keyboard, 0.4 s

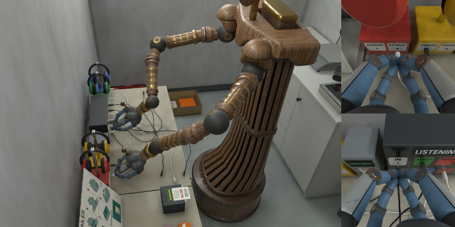R -325 1264 1417, -80 59 -12, 31 57 76, 5, tips 0 -12 179, 13 0 179, 0 13 179, -13 -1 179. L -276 1325 1100, -77 63 -12, -55 -55 63, 6, tips 0 12 179, 13 0 180, 1 -13 179, -13 1 179. Base. Camera 1381, 0 63 77, 100 -1 0

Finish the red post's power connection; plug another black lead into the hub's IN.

R> a5 x5 middle 0 -1 -1 ring 0 0 -1 L> a6 f6 s1 x6 middle -1 1 -1 ring 0 -1 0
